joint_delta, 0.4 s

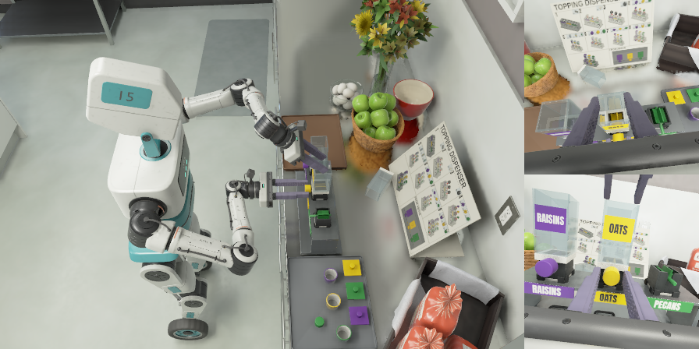R joints 69 13 -101 110 -23 -101 98, 558 -2 1062, 100 -2 0, -2 -100 -1, 41. L joints 102 9 -74 84 57 -95 68, 610 -3 1209, 70 0 -71, 0 -100 0, 45. Torso joints 397. Base. Camera 435 -870 2283, -2 61 -79, 100 -2 -4

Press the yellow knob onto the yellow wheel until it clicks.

R497495487524494469499500 L499500499501499501501500 T501 B500500500
